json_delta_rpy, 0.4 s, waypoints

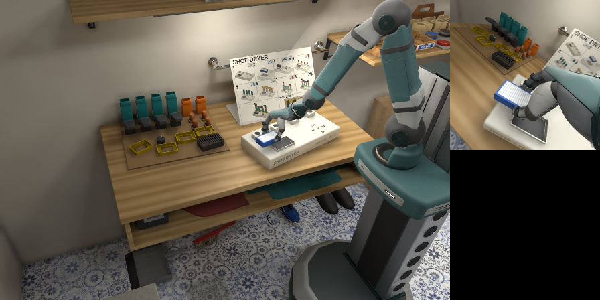R 322 -349 918, 28 6 -96, 22 -98 0, 42, tips 15 19 124, 23 76 125, 6 77 125. Base. Camera 923 648 1751, -30 -73 -62, -93 37 1

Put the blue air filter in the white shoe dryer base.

{"arm": {"position": {"x": 0.6, "y": -0.1, "z": -0.2}, "rotation": {"roll": 0.0, "pitch": 0.1, "yaw": -0.1}, "grip": 0.29, "thumb": {"thumb_x": 1.8, "thumb_y": 20.9, "thumb_z": -4.5}, "index": {"index_x": -0.9, "index_y": -11.6, "index_z": -1.8}, "middle": {"middle_x": -0.3, "middle_y": -10.4, "middle_z": -2.4}}, "base": {"forward": -51.1, "left": 0.0, "turn_left": 0.0}}
